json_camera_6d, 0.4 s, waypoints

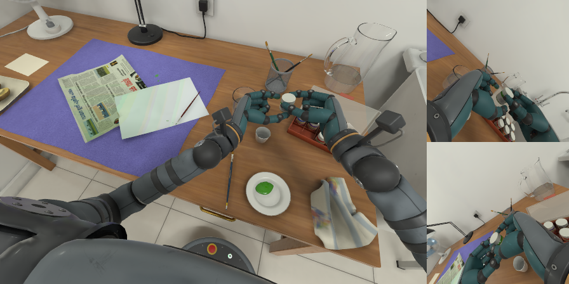R 185 -100 459, -79 -38 47, 59 -69 43, 15, tips 15 25 125, 15 66 126, 6 45 63, -10 42 56, -22 42 51. L 163 -90 475, 99 -10 13, 16 84 -52, 29, tips 15 -16 124, 15 -78 126, 6 -43 74, -10 -40 66, -21 -40 59. Camera 1280, 0 -53 -85
{"right": {"position": [0.185, -0.100, 0.459], "rotation": [-0.157, -0.617, -0.771, 0.586, -0.687, 0.430], "gripper": 0.015, "thumb": [0.015, 0.025, 0.125], "index": [0.015, 0.066, 0.126], "middle": [0.006, 0.045, 0.063], "ring": [-0.010, 0.042, 0.056], "little": [-0.022, 0.042, 0.051]}, "left": {"position": [0.163, -0.090, 0.475], "rotation": [0.055, -0.535, -0.843, 0.158, 0.838, -0.522], "gripper": 0.029, "thumb": [0.015, -0.016, 0.124], "index": [0.015, -0.078, 0.126], "middle": [0.006, -0.043, 0.074], "ring": [-0.010, -0.040, 0.066], "little": [-0.021, -0.040, 0.059]}}

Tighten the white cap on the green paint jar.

{"right": {"position": [0.184, -0.100, 0.459], "rotation": [-0.153, -0.617, -0.772, 0.586, -0.685, 0.432], "gripper": 0.000, "thumb": [0.016, 0.040, 0.121], "index": [0.017, 0.051, 0.121], "middle": [0.006, 0.045, 0.063], "ring": [-0.010, 0.043, 0.056], "little": [-0.021, 0.041, 0.052]}, "left": {"position": [0.124, -0.084, 0.470], "rotation": [0.007, -0.530, -0.848, 0.134, 0.841, -0.524], "gripper": 0.029, "thumb": [0.016, -0.016, 0.124], "index": [0.015, -0.078, 0.126], "middle": [0.006, -0.044, 0.073], "ring": [-0.010, -0.040, 0.065], "little": [-0.021, -0.039, 0.060]}}
